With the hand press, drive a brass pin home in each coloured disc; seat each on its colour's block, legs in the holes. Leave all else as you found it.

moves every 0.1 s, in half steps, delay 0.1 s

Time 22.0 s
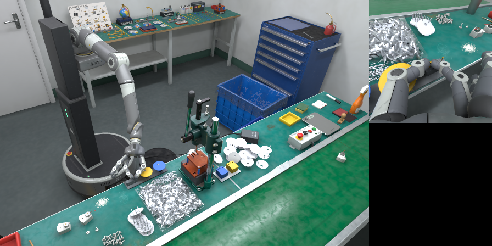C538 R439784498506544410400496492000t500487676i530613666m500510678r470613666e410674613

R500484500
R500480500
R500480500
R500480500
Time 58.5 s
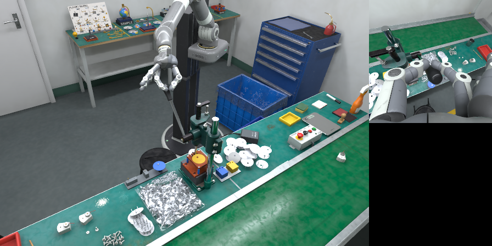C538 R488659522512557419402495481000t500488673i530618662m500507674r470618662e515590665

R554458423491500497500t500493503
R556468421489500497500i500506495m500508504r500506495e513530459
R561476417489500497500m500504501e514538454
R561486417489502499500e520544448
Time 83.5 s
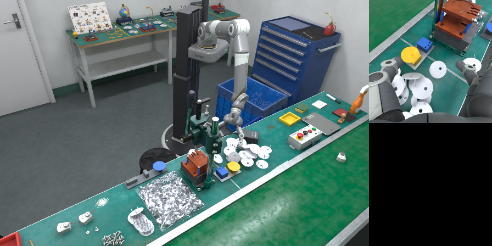C538 R564761549468561428409500540117t500426676i530624657m500566678r470625657e579628636

R415482552497510503500t500507500m500488500
R412490547497512503500t500508499m500488500
R408496542497514503500t500508499m500488500
R406504534499514502500t500509500m500488500
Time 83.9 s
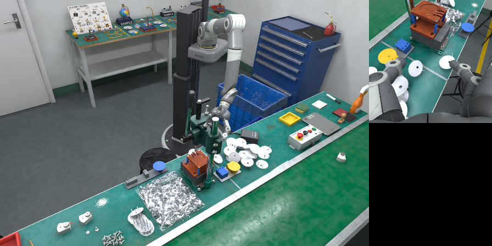C538 R544759560461559429412499548093t500435676i530624657m500551678r470625657e573623636

R402508529499514502500t500509500m500488500
R401514525501516502500t500510500m500488500e458510485
R402516523501518502500t500510500m500488500
R401516523501516502500t500510500m500488500
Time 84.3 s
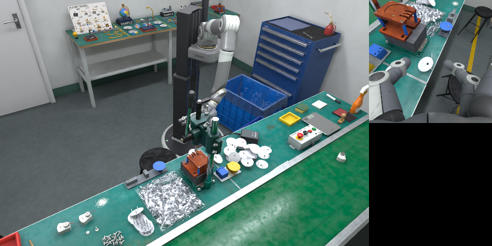C538 R522761566452558434419499558068t500445676i530624657m500537678r470625657e564625633

R401516523501516502500t500511500m500488500
R399516524501516502500t500512500m500488500
R400518521500516500500t500512500m500488500
R400518521500516500500t500512500m500495500
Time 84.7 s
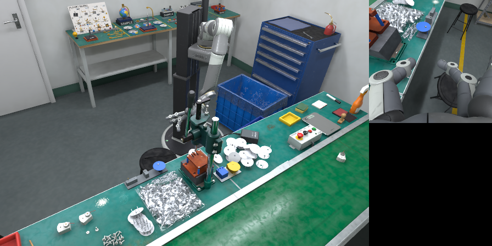C538 R499765572444558441426498568041t500458676i530624657m500522678r470625657e554629630

R400516521501518502500t500512500m500495500e453520489
R401516523501518502500t500512500e449524490
R402516523501516502500t500513500
R401516523501516502500t500509500
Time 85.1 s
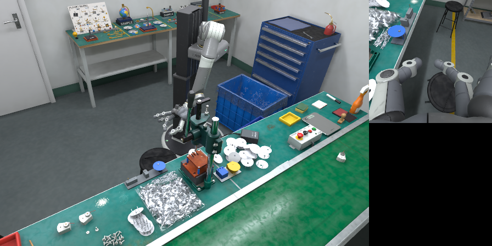C538 R477769577436557449436497577022t500472676i530624657m500518678r470625657e543634628

R400514521501516502500t500502499i500498501m500495498r500498502
R401516523501516502500t500503500i500501500m500500499r500500499
R401516523501516502500t500503499i500501500m500498499r500499500
R400516521501516502500t500506498i500497503m500495498r500497503
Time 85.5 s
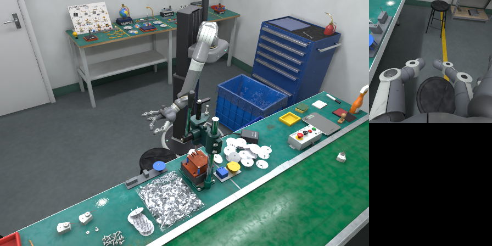C538 R454773583429557457446496584015t500477676i530625657m500516677r470623658e533641627

R402516521499516502500t500506498i500493506m500491497r500494505
R404516522500516500500t500502501i500501499m500503502r500501499
R412514520500514500500t500499501i500505495m500503502r500502498
R436508515501510502500t500499501i500505496m500507502r500507494
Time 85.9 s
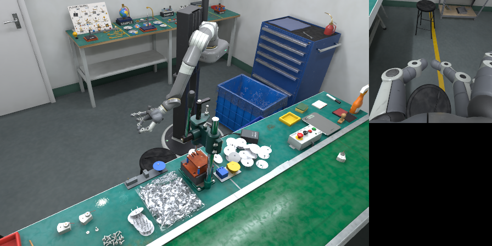C538 R433776588424556466456496590010t500480675i530620661m500514677r470619662e523648628

R461506509501506502500i500505496
R482502503
R497502503500502500500
hold
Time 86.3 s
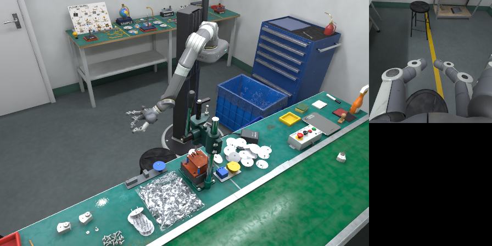C538 R427777589423556468459495591014t500480675i530624658m500517678r470625657e521650628

R502498499
hold
hold
B499500501
B496500505
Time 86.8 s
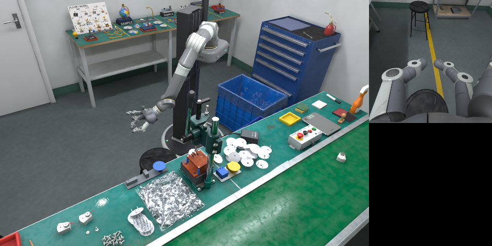C538 R427777589423555469459495591014t500480675i530624657m500517678r470625657e521650628

R500500500 B491500510
B485500515
B480500519
B476499524
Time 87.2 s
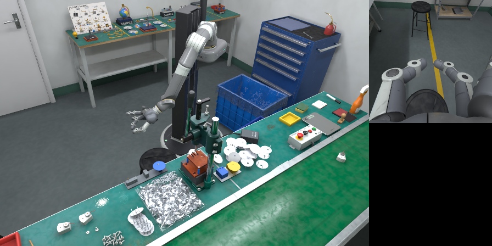C538 R428777588424555466456495590014t500480675i530624657m500517678r470625657e520650631

R502500499 B471499529
B467499533
B463499537
B458498541
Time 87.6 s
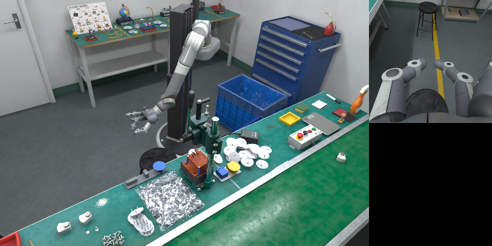C538 R430777585428555459448495585014t500480675i530624657m500517678r470625657e517650637

B454498545
B451498548
B447497552
R502500499 B444497556
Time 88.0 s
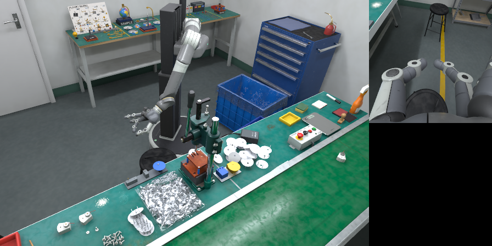C538 R433777581434555449436495577014t500480675i530624657m500517678r470625657e512650645

B441497557
B438496560
R499500498500498500500 B436496564
B434496565
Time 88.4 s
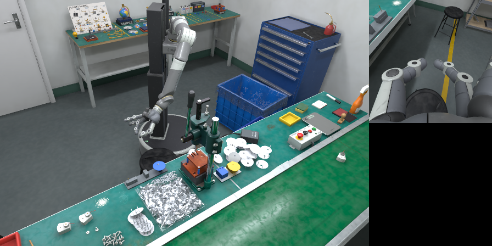C538 R439777577445555437423495563014t500480675i530624657m500517678r470625657e504650655

B432496566
B430495569
B429495570
B428495570
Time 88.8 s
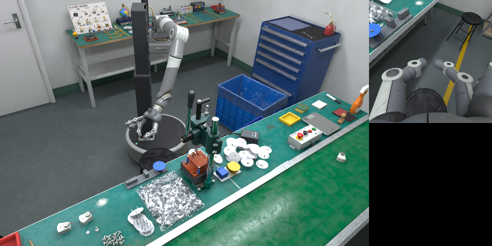C538 R446777573461555427411495545014t500480675i530624657m500517678r470625657e492650663

B427495570
B427495571
B428495571
B428495571
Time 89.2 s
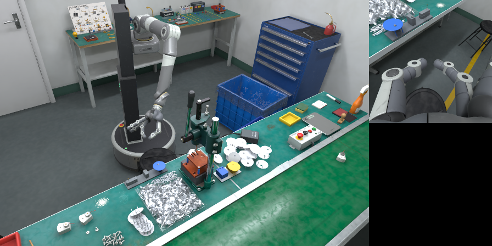C538 R453777571478555420403495524014t500480675i530624657m500517678r470625657e478650669

B429495569
B430495568
B432495567
B434495565
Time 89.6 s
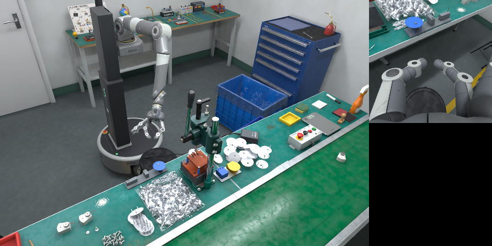C538 R461777570496555417400495502014t500480675i530624657m500517678r470625657e463650672

B435495562
B438496559
B440496557
B443496554
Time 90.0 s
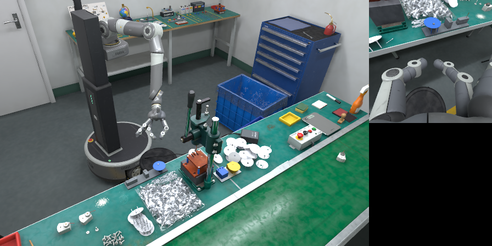C538 R468777572512555418402495482014t500480675i530624657m500517678r470625657e450650671

B447496550
B451497546
R500500500 B454497541
B458498537
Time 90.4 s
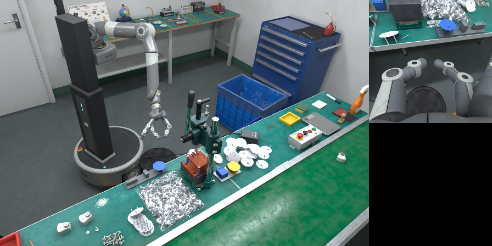C538 R474777574526555421406495466014t500480675i530624657m500517678r470625657e440650670

B462498532
B466498528
B471499524
R500500500 B475499518
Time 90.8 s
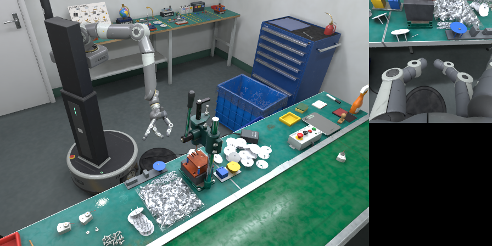C538 R477777576535555425411495455014t500480675i530624657m500517678r470625657e434650667

B480499514
R498500499 B485500510
R498500499500502500500 B490500507
B494500505
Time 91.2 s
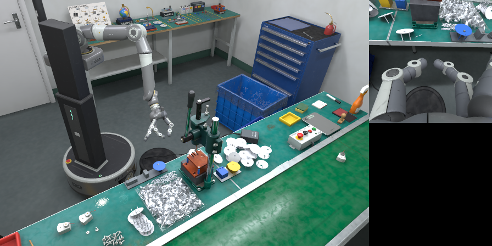C538 R478777575538555426413495451014t500480675i530624657m500517678r470625657e430650664

R501500502500500500500 B498500499
B501500487
B501500471
R499500498 B500500456
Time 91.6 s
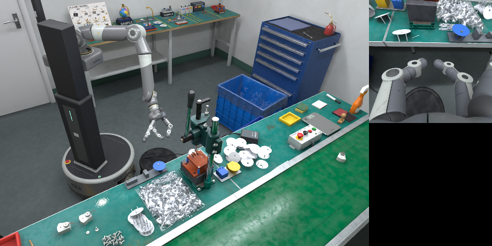C538 R475777570536555425411495454014t500480675i530624657m500517678r470625657e430650660

R499500496 B500500443
R497500497 B500500437
B500500437
B499500442
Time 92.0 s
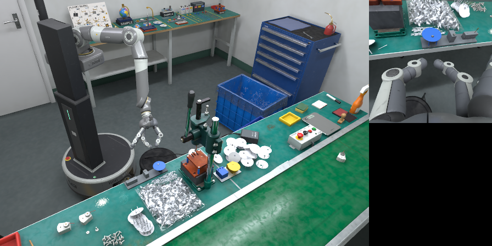C538 R455777546522555420405495470014t500480675i530624657m500517678r470625657e427650641

R500498500 B499500451
B500500465
R501500502 B500500482
R503500503
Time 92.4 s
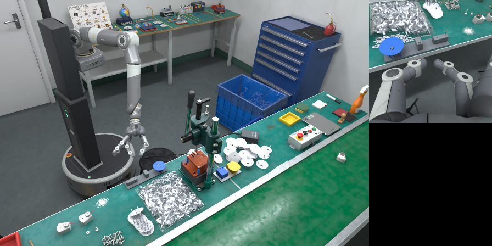C538 R437777530511556418402495483014t500480675i530624657m500517678r470625657e423650630

R503500503
hold
hold
hold
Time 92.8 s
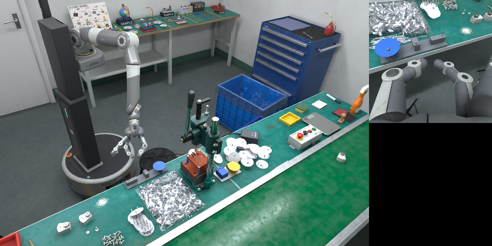C538 R437777530511556418402495483014t500480675i530624657m500517678r470625657e423650630

R500500494500502500500
R500502485498506501500
R498502471496512499500
R498504459494518500500
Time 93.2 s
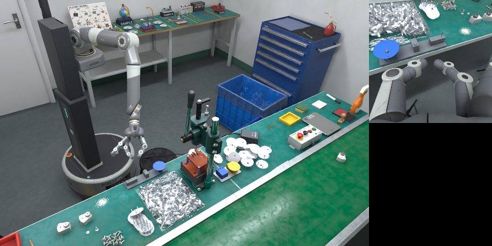C538 R437778528508555417401495487014t500480675i530624657m500517678r470625657e424653631

R496504445492522500500
R498506438492524500500
R499506434492526500500
R498506432491528498500
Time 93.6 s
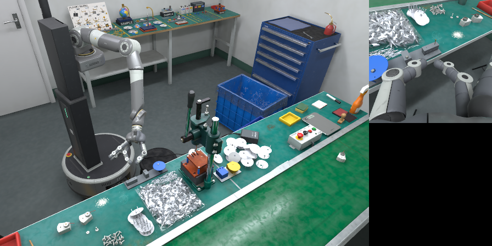C538 R436779515494550413400495504014t500480675i530624657m500517678r470625657e423665629

R498508436491526498500
R496506443492524500500
R496504457494518500500
R498502473496510499500
